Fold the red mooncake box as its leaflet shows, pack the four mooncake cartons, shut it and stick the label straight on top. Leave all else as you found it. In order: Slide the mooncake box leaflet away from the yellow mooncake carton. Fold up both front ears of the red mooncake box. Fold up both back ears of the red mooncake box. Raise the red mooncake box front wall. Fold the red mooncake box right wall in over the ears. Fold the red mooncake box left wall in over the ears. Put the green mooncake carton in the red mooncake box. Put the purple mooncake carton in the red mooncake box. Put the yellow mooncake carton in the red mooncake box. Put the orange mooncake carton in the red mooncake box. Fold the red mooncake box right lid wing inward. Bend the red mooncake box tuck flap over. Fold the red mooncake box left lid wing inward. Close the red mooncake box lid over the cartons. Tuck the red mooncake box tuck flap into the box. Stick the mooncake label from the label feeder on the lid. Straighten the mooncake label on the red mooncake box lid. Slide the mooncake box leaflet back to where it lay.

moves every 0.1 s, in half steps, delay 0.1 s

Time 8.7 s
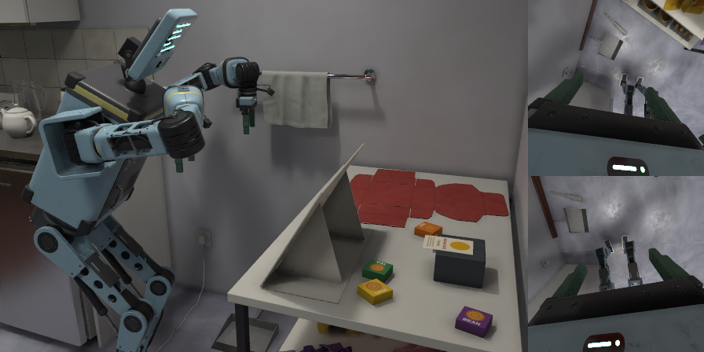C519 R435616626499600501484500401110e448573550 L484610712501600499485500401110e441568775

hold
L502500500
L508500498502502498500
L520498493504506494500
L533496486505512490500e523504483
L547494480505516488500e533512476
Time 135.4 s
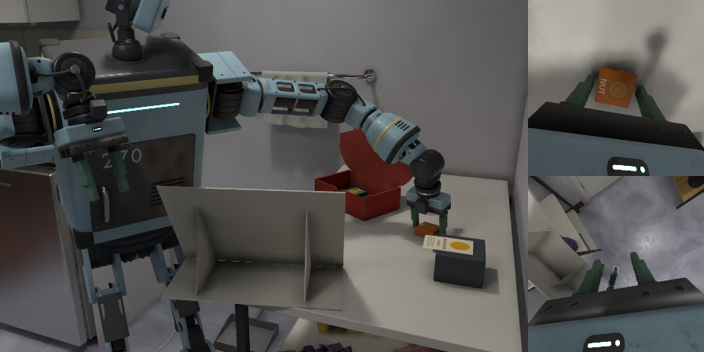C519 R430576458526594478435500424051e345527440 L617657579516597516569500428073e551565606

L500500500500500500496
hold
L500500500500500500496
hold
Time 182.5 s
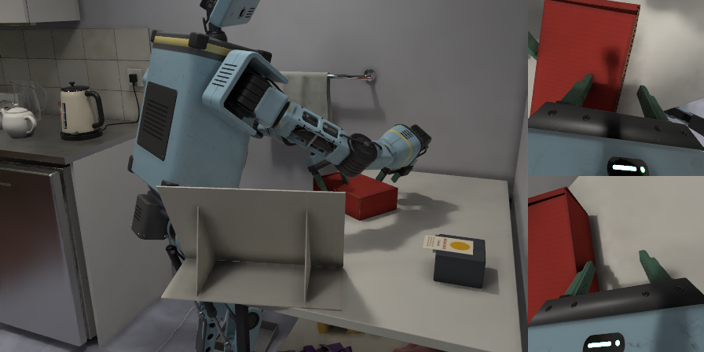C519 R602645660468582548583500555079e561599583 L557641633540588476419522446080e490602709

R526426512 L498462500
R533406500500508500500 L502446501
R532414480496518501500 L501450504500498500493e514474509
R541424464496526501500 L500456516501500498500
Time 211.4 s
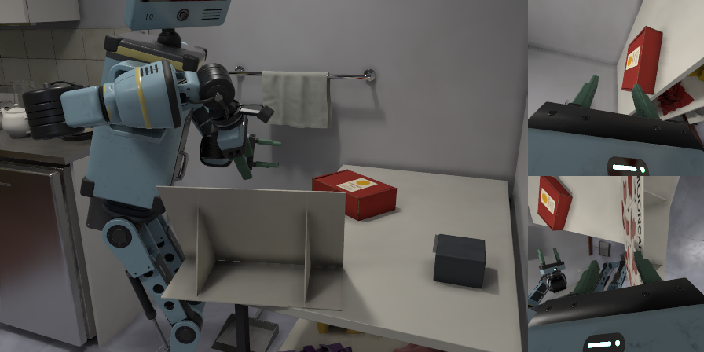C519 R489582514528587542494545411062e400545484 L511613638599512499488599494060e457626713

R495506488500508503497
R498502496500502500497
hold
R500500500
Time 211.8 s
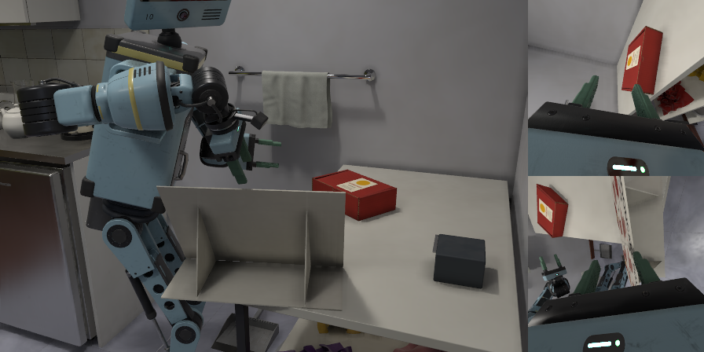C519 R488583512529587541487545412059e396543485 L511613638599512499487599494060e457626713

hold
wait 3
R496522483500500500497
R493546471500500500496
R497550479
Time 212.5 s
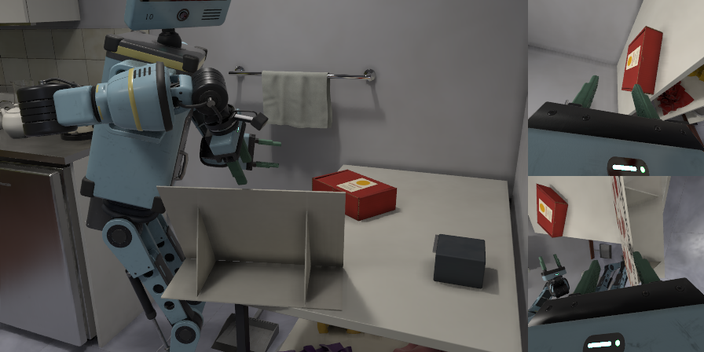C519 R488585510528587541487545412058e396543485 L511613638599512499488599494060e457626713

R504542495499500502496
R509536508
R508532512500500500496e510508495
R505518510
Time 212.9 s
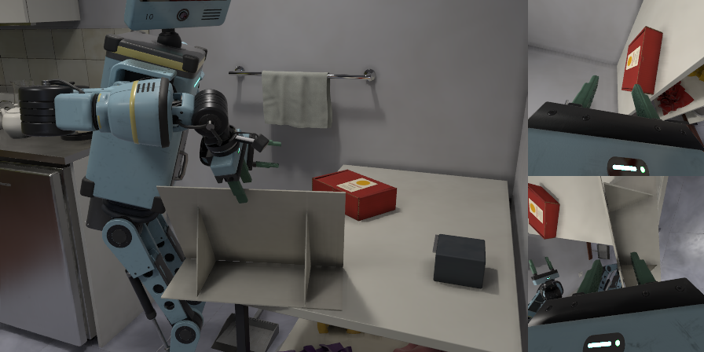C519 R489595508528587540487545412051e397543485 L511613638599512499487599494060e457626713

R502506504500500500496
hold
R500500500500500500496
hold
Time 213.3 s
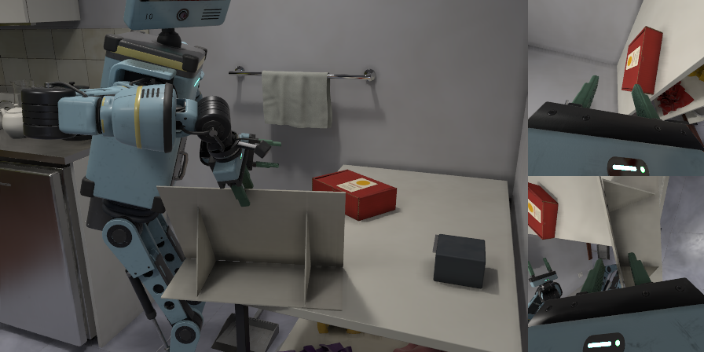C519 R489597510528587541487545412043e397544484 L511613637599512499488599494060e457626713

R500498497500500500496
hold
R500500500500500500496
hold
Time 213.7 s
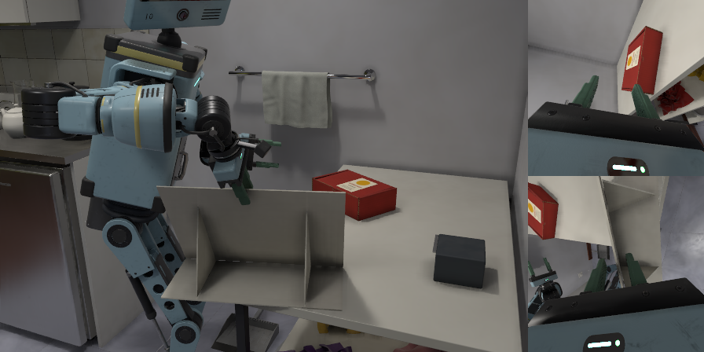C519 R489597509528587541487545412035e397544484 L511613638599512499488599494060e457626713

R500500500500500500496
R500500500
R500500500500500500496
hold
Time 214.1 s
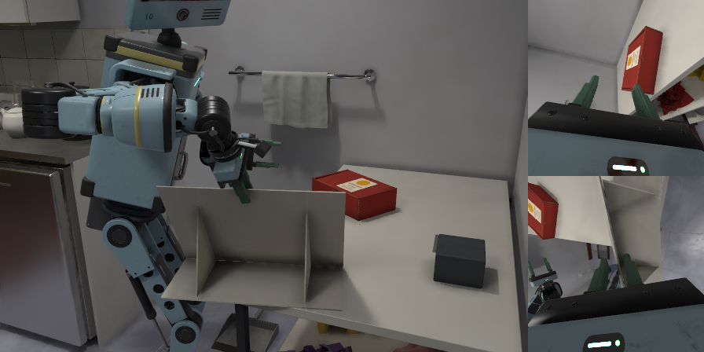C519 R489597509528587541487545412027e397544484 L511613638599512499488599494060e457626713

R500500500500500500496
hold
R500500500500500500496
hold
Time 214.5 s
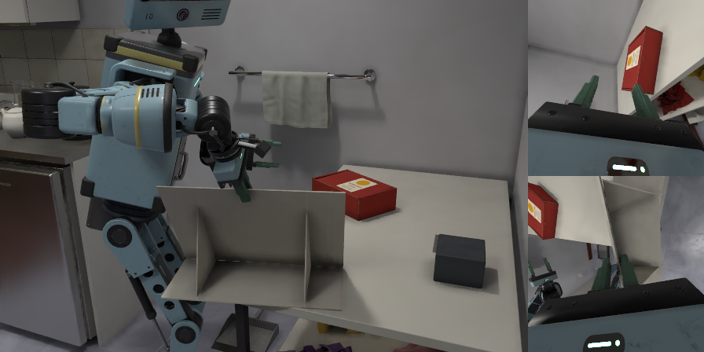C519 R489597509528587541487545412019e397544484 L511613638599512499488599494060e457626713

R500500500500500500496
hold
R500500500500500500497
hold
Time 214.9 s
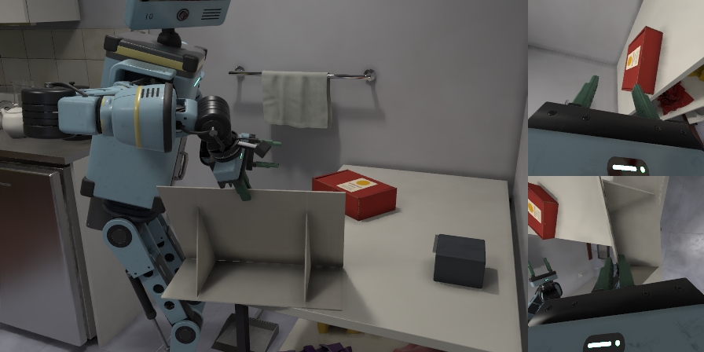C519 R489597509528587541487545412011e397544484 L511613638599512499488599494060e457626713

R500500500500500500497
hold
hold
hold
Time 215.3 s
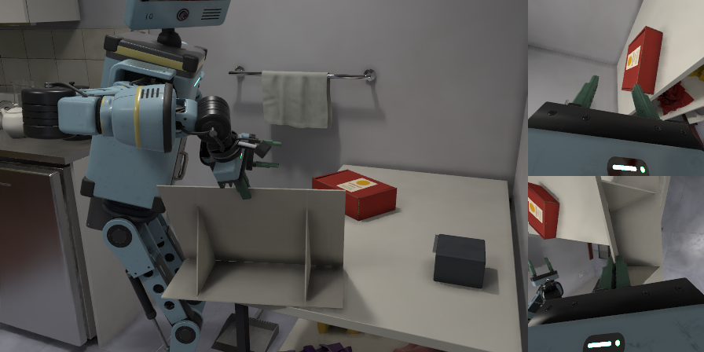C519 R489597510528586542487547412004e397545484 L511613638599512499488599494060e457626713

R516490511496490499500
R535480527496478499505
R550486537494470500500
R556492542500466500500
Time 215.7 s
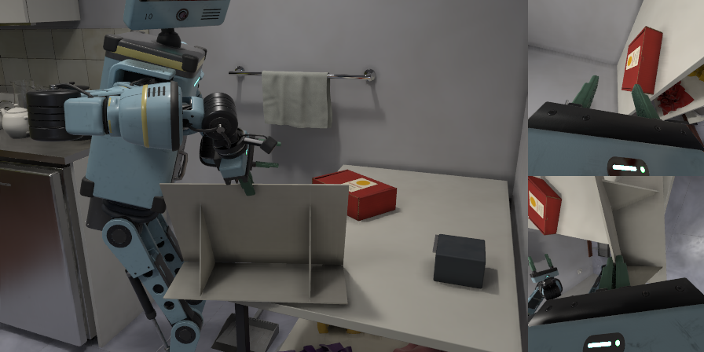C519 R493595512525587543494545411003e403546483 L511613637599512499488599494060e457626713

R556496545503464500500
R557498544503466497500
R556500542503466497500
R554500541501464498500
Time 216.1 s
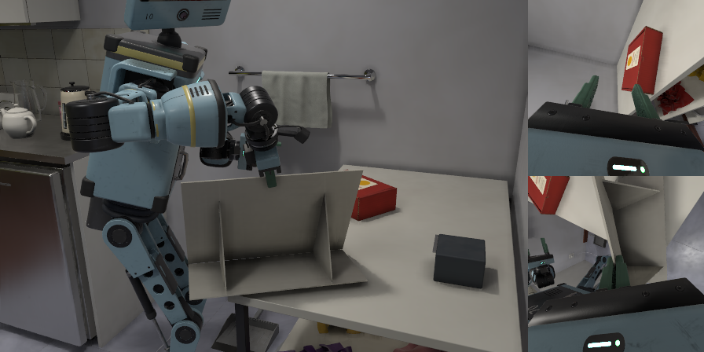C519 R504594522513587547517545412003e422550479 L511613637599512499487599494060e457626713

R556498540502464501500
R557498538501466498500
R557500538501466498500
R555500537501466498500
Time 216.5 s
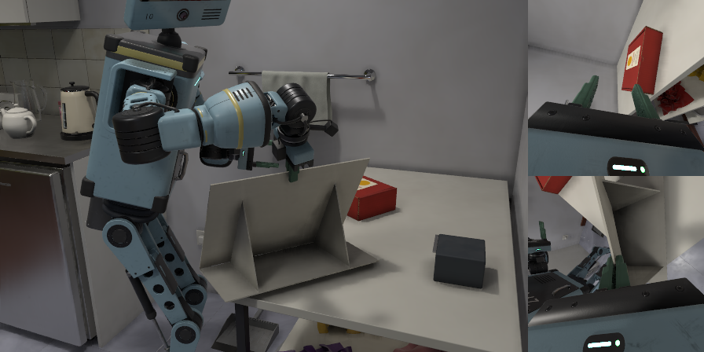C519 R516594530500587549541545420003e444556481 L511613637599513499487599494060e457626713

R555498537502466501500
R557498535502466501500
R557500535501466498500e589504544
R555500534501466498500
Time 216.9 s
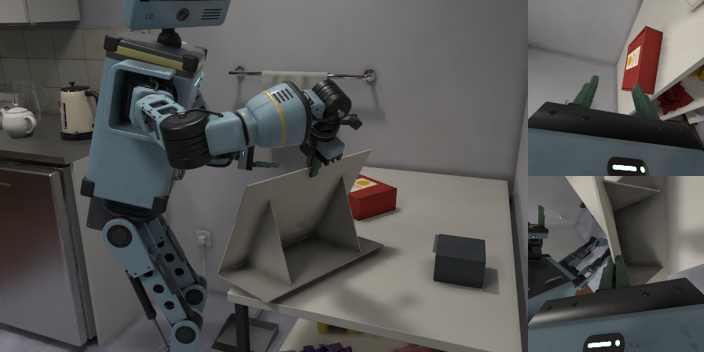C519 R528594538486587547560545434003e464560488 L511613637599512499487599494060e457626713

R554498533502466501500
R554498533502464501500
R555502531501466498500
R549504526500470500500
